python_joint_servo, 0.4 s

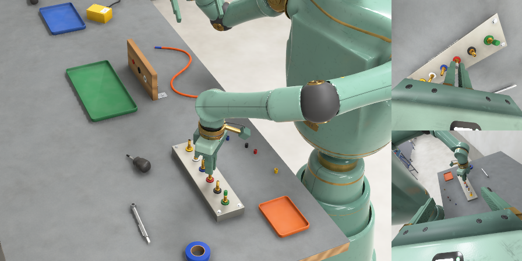R joints 9 49 49 128 -103 128 -73, 303 -328 343, 32 82 -48, 94 -35 2, 110. L joints 101 -2 -117 76 -99 76 -7, 471 -39 71, -1 0 -100, 85 52 -1, 9. Torso joints 353. Camera 1264 975 1238, -46 -63 -63, -81 58 1
right.servo_j([0.157, 0.857, 0.853, 2.227, -1.796, 2.237, -1.266])
right.gripper.move(0.110)
left.servo_j([1.765, -0.031, -2.048, 1.323, -1.720, 1.334, -0.118])
left.gripper.move(0.009)
torso.move(0.353)

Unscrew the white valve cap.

right.servo_j([0.157, 0.858, 0.853, 2.225, -1.796, 2.237, -1.267])
left.servo_j([1.743, -0.023, -2.015, 1.321, -1.766, 1.363, 0.739])
left.gripper.move(0.008)
